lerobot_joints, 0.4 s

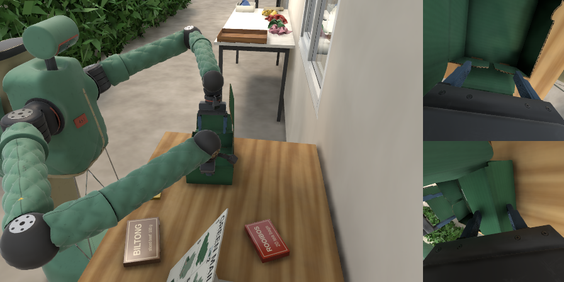R joints 90 56 -86 112 -64 66 -135, 709 -160 80, -6 59 -81, 8 -80 -59, 56. L joints 110 42 -104 116 105 -73 -13, 679 78 87, 1 -17 -98, -100 -10 0, 94. Torso joints 464. Base. Camera 868 -1055 753, -14 83 -53, 99 17 0
{"right_j1.pos": 90.4, "right_j2.pos": 56.3, "right_j3.pos": -86.0, "right_j4.pos": 111.8, "right_j5.pos": -63.9, "right_j6.pos": 66.5, "right_j7.pos": -134.7, "right_grip.pos": 51, "left_j1.pos": 109.8, "left_j2.pos": 41.7, "left_j3.pos": -104.1, "left_j4.pos": 115.9, "left_j5.pos": 105.0, "left_j6.pos": -73.1, "left_j7.pos": -13.3, "left_grip.pos": 85, "t1.pos": 463.9, "forward.pos": 0.0, "left.pos": 0.0, "turn_left.pos": 0.0}

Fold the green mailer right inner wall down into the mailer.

{"right_j1.pos": 93.3, "right_j2.pos": 53.9, "right_j3.pos": -88.8, "right_j4.pos": 112.5, "right_j5.pos": -70.3, "right_j6.pos": 71.1, "right_j7.pos": -129.6, "right_grip.pos": 37, "left_j1.pos": 109.6, "left_j2.pos": 41.7, "left_j3.pos": -104.3, "left_j4.pos": 116.0, "left_j5.pos": 104.4, "left_j6.pos": -72.8, "left_j7.pos": -13.2, "left_grip.pos": 86, "t1.pos": 463.4, "forward.pos": 0.0, "left.pos": 0.0, "turn_left.pos": 0.0}
